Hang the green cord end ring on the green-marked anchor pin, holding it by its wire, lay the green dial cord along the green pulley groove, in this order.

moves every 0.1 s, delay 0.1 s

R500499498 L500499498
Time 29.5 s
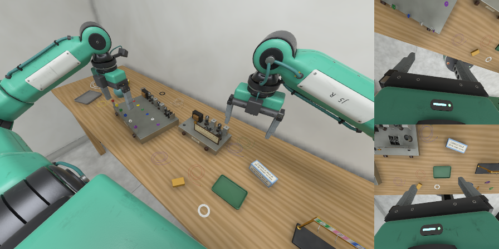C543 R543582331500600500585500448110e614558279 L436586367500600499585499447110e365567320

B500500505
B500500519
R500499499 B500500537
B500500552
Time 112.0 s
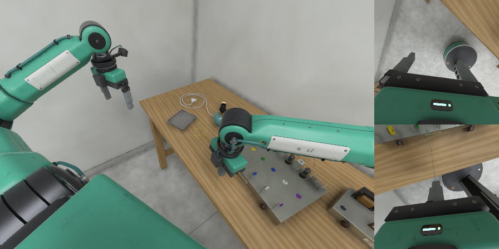C543 R527615314500600501541500409000e613553280 L436585367500600499585499447110e365567321

R497477497
R498487498
R500495499
hold
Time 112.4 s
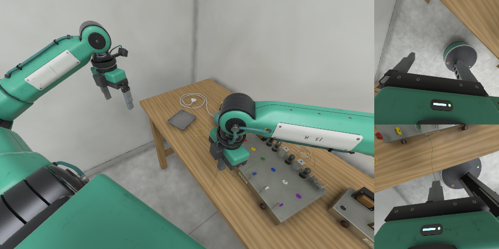C543 R525608314500600500541500409000e612550280 L436585367500600499585499447110e365567321

hold
hold
hold
hold
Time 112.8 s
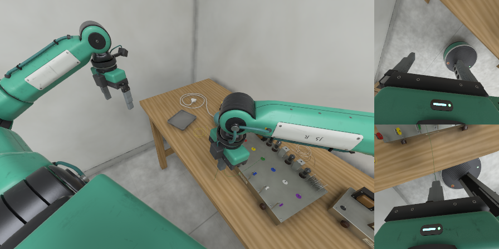C543 R525608314500600500541500409000e612550280 L436585367500600499585499447110e365567321

hold
hold
hold
hold
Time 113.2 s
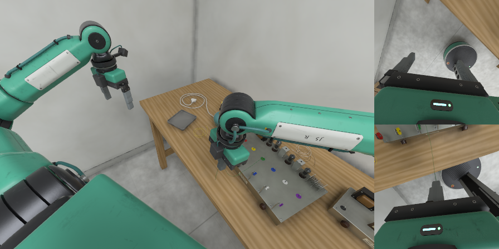C543 R525608314500600500541500409000e612550280 L436585367500600499585499447110e365567321

hold
hold
hold
hold
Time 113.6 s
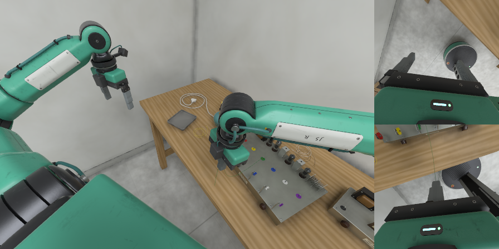C543 R525608314500600500541500409000e612550280 L436585367500600499585499447110e365567321

hold
hold
hold
hold
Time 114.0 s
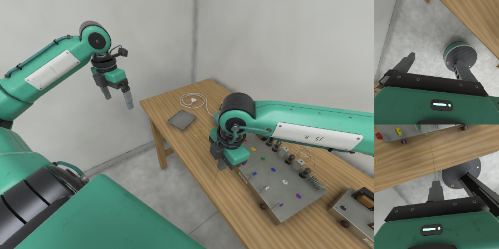C543 R525608314500600500541500409000e612550280 L436585367500600499585499447110e365567321

hold
hold
hold
hold
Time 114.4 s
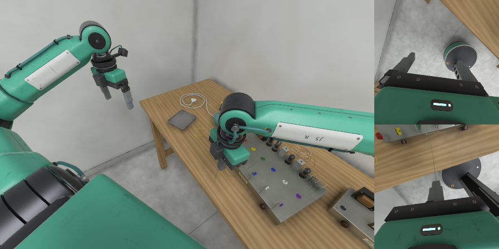C543 R525608314500600500541500409000e612550280 L436585367500600499585499447110e365567321

hold
hold
hold
hold
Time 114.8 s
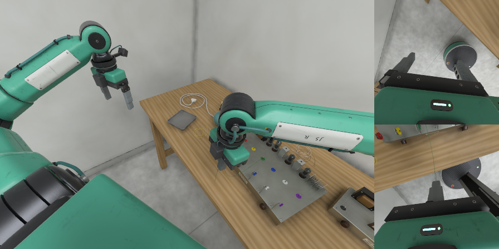C543 R525608314500600500541500409000e612550280 L436585367500600499585499447110e365567321

hold
hold
hold
hold
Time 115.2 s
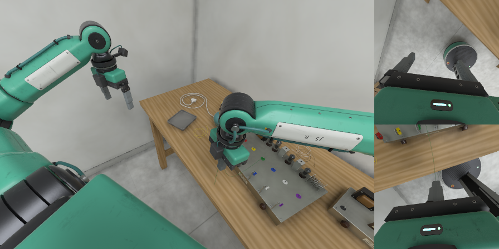C543 R525608314500600500541500409000e612550280 L436585367500600499585499447110e365567321

hold
hold
hold
hold
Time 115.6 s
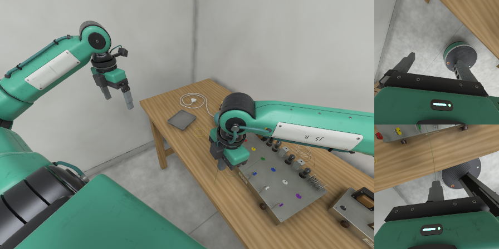C543 R525608314500600500541500409000e612550280 L436585367500600499585499447110e365567321

hold
hold
hold
hold
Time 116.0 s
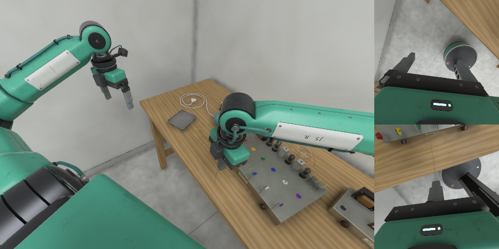C543 R525608314500600500541500409000e612550280 L436585367500600499585499447110e365567321

hold
hold
hold
hold
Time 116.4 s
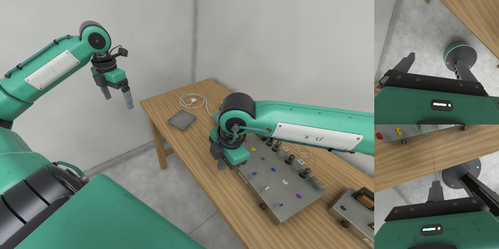C543 R525608314500600500541500409000e612550280 L436585367500600499585499447110e365567321

hold
hold
hold
hold
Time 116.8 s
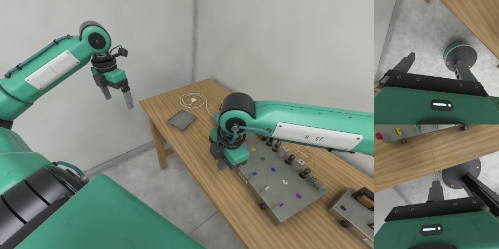C543 R525608314500600500541500409000e612550280 L436585367500600499585499447110e365567321

hold
hold
hold
hold
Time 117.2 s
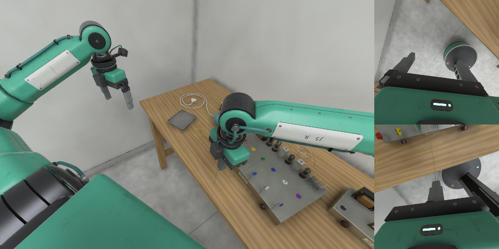C543 R525608314500600500541500409000e612550280 L436585367500600499585499447110e365567321

R507489501
R513479504
R518473506
R520472507
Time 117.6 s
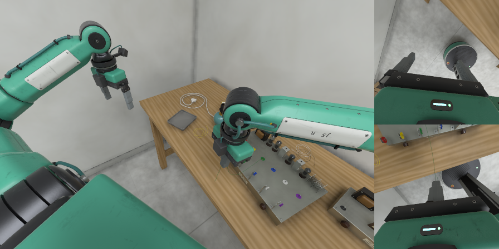C543 R530600316500600500541500409000e615547277 L436585367500600499585499447110e365567321

R520472507
R521473508
R523474510
R525476510e509488489
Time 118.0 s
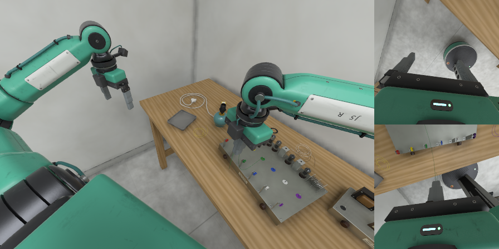C543 R539589320500600500541500409000e620542272 L436585367500600499585499447110e365567321

R526478511
R526479512
R524481515
R522482517
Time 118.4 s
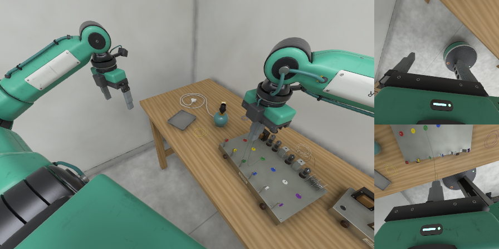C543 R549581325500600500541500409000e623538268 L436585367500600499585499447110e365567321

R515487517
R508492515
R503496509
hold
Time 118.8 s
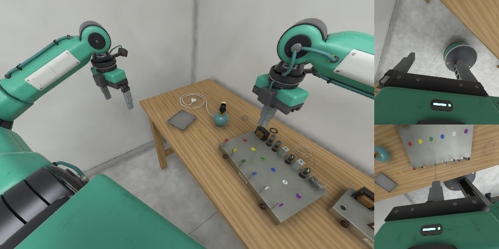C543 R554576332500600500541500409000e622537269 L436585367500600499585499447110e365567321

hold
hold
hold
hold
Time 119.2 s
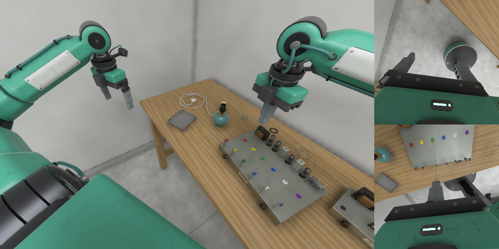C543 R554576332500600500541500409000e622537269 L436585367500600499585499447110e365567321

hold
hold
hold
hold
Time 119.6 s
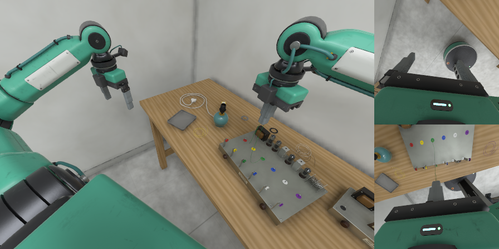C543 R554576332500600500541500409000e622537269 L436585367500600499585499447110e365567321

hold
hold
hold
hold
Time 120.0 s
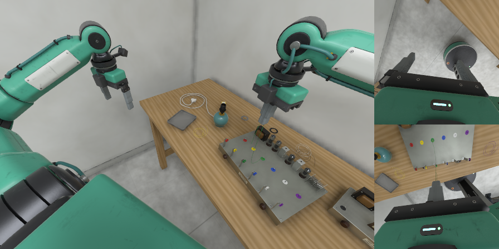C543 R554576332500600500541500409000e622537269 L436585367500600499585499447110e365567321

hold
hold
hold
hold
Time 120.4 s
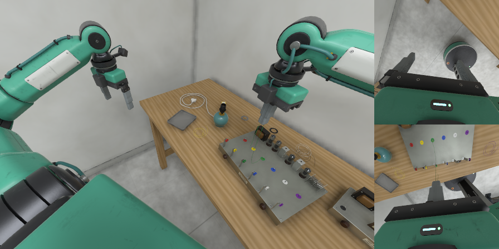C543 R554576332500600500541500409000e622537269 L436585367500600499585499447110e365567321

hold
hold
hold
hold
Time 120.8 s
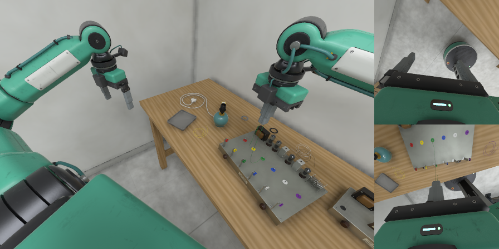C543 R554576332500600500541500409000e622537269 L436585367500600499585499447110e365567321

hold
hold
hold
hold
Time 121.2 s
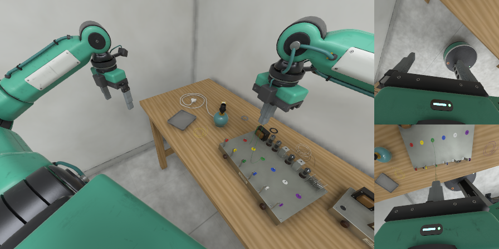C543 R554576332500600500541500409000e622537269 L436585367500600499585499447110e365567321

hold
hold
hold
hold
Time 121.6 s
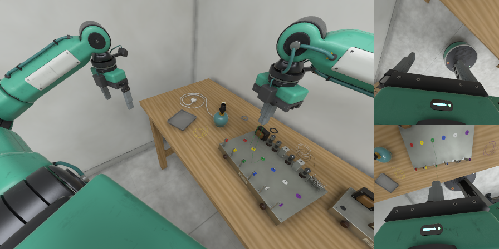C543 R554576332500600500541500409000e622537269 L436585367500600499585499447110e365567321

hold
hold
hold
hold
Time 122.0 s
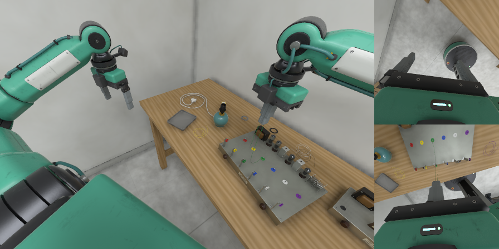C543 R554576332500600500541500409000e622537269 L436585367500600499585499447110e365567321

hold
hold
hold
hold
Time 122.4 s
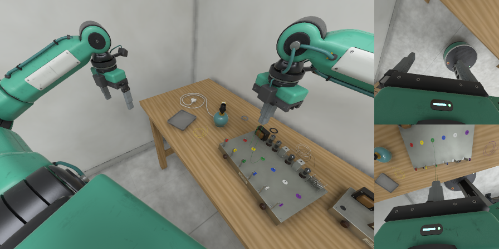C543 R554576332500600500541500409000e622537269 L436585367500600499585499447110e365567321

hold
hold
hold
hold
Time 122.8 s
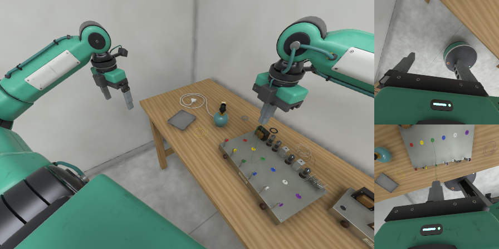C543 R554576332500600500541500409000e622537269 L436585367500600499585499447110e365567321

hold
hold
hold
hold
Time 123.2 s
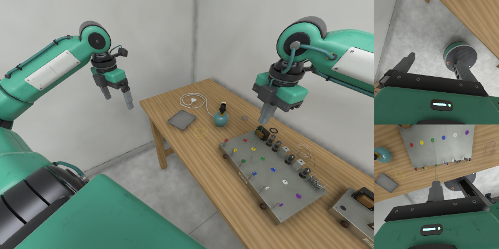C543 R554576332500600500541500409000e622537269 L436585367500600499585499447110e365567321

hold
hold
hold
hold
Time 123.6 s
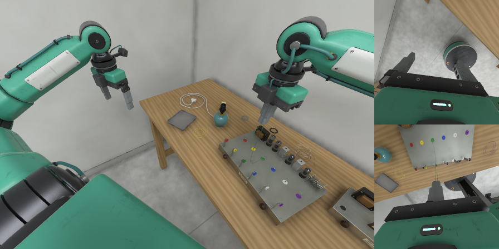C543 R554576332500600500541500409000e622537269 L436585367500600499585499447110e365567321

hold
hold
hold
hold
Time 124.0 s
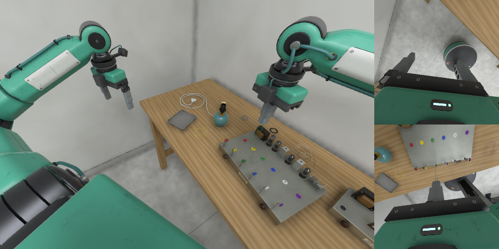C543 R554576332500600500541500409000e622537269 L436585367500600499585499447110e365567321

hold
hold
hold
hold
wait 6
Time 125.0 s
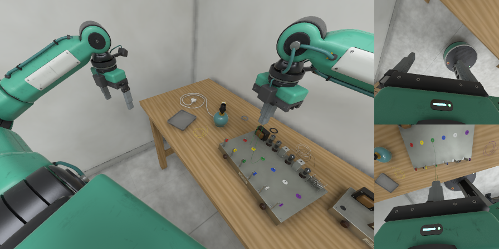C543 R554576332500600500541500409000e622537269 L436585367500600499585499447110e365567321

hold
hold
hold
hold
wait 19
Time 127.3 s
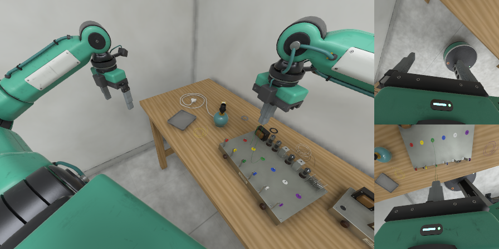C543 R554576332500600500541500409000e622537269 L436585367500600499585499447110e365567321

hold
hold
hold
R493499494
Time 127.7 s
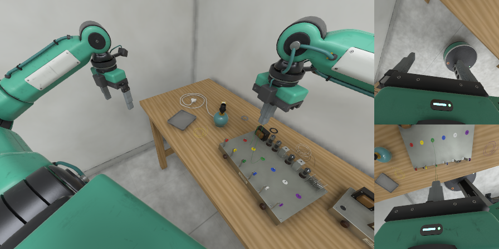C543 R554576332500600500541500409000e622537269 L436585367500600499585499447110e365567321

R485499490
R480500488
R480503488
R481506489
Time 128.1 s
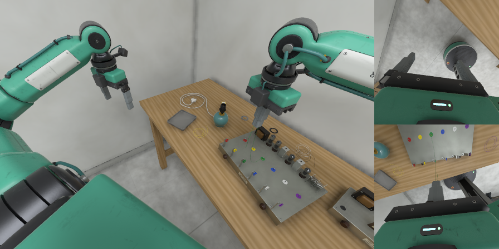C543 R546577328500600500541500409000e619536271 L436585367500600499585499447110e365567321

R483509490
R483511490
R483511490
R484511491
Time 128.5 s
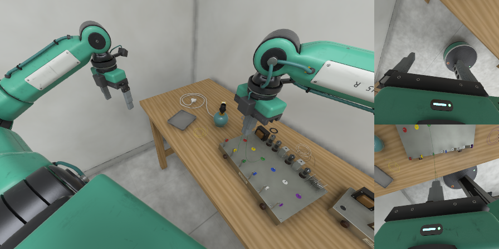C543 R538582324500600500541500409000e617538274 L436585367500600499585499447110e365567321

R486511492
R487511492
R488511492
R488511493
